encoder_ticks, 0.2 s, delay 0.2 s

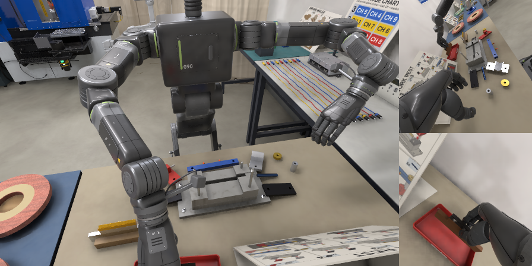R joints 89 19 -107 47 83 -44 33, 706 -168 112, 0 2 -100, 100 7 0, 5, tips 16 36 124, 22 57 126, 4 55 125, -12 52 122, -28 53 109. L joints 98 74 -100 95 122 -65 -56, 434 340 187, -1 -1 -100, -35 94 -1, 57, tips 15 -11 125, 21 -83 126, 4 -83 126, -13 -83 122, -28 -85 110. Torso joints 382. Base. Camera 895 -127 638, -77 11 -63, 17 98 -3
3062,2261,834,2578,2989,1552,2420,5,16,36,124,22,57,126,4,55,125,-12,52,122,-28,53,109,3160,2889,916,3130,3441,1313,1406,57,15,-11,125,21,-83,126,4,-83,126,-13,-83,122,-28,-85,110,382,0,0,2048

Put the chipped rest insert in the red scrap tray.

3058,2253,809,2569,3000,1577,2426,0,18,60,114,20,40,119,4,49,122,-12,49,120,-28,53,109,3159,2890,916,3130,3442,1313,1405,57,15,-10,125,21,-83,126,4,-83,126,-13,-83,122,-27,-85,110,383,0,0,2048
